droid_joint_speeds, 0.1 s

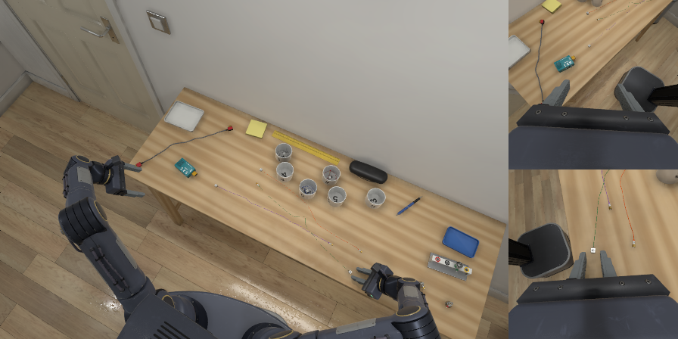R joints 54 47 7 93 22 48 42, 398 -387 38, 21 60 -77, 94 -33 0, 26. L joints 24 29 -29 83 37 74 55, 451 439 242, 30 -53 -79, -87 -50 0, 88. Torso joints 586. Camera 60 -153 1502, 39 15 -91, 29 -96 -4

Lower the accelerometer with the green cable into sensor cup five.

[-0.18, -0.01, -0.05, 0.24, 0.05, -0.51, 0.14, 0.76, 0.00, 0.00, 0.00, 0.00, 0.00, 0.00, 0.00, 0.20, 0.000]
